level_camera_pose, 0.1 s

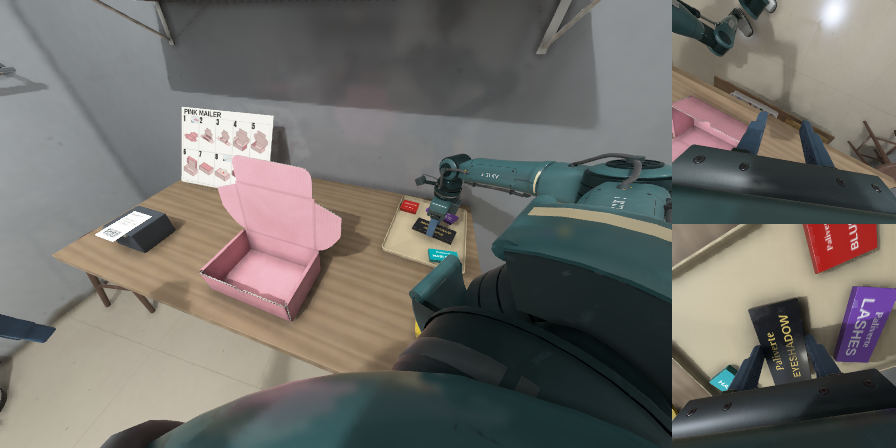R 315 483 537, 1 100 0, 59 -1 81, 57. L -457 339 144, 21 97 15, -97 19 14, 46. Base. Head -40 41. Camera 509, 0 66 75, 100 0 0
R579621384501600500559499581057 L386585286521597515403519514046 B500500500 E500500

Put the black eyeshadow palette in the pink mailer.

R575612381501600500558499582054
